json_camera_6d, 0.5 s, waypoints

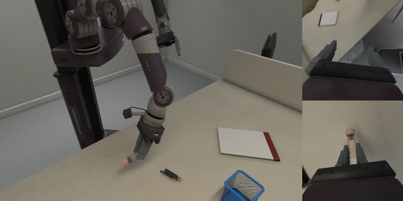R -39 179 661, -35 88 31, -34 -43 84, 23. L 94 -232 1008, 14 97 -22, -89 22 39, 94. Camera 604, -3 -83 -56
{"right": {"position": [-0.039, 0.179, 0.661], "rotation": [-0.872, -0.189, -0.452, -0.342, -0.426, 0.837], "gripper": 0.023}, "left": {"position": [0.094, -0.232, 1.008], "rotation": [-0.426, -0.138, -0.894, -0.893, 0.221, 0.392], "gripper": 0.094}}

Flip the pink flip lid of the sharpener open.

{"right": {"position": [-0.031, 0.126, 0.650], "rotation": [-0.987, -0.158, 0.039, 0.119, -0.542, 0.832], "gripper": 0.000}, "left": {"position": [0.125, -0.202, 0.980], "rotation": [-0.725, -0.046, -0.687, -0.679, 0.213, 0.703], "gripper": 0.094}}
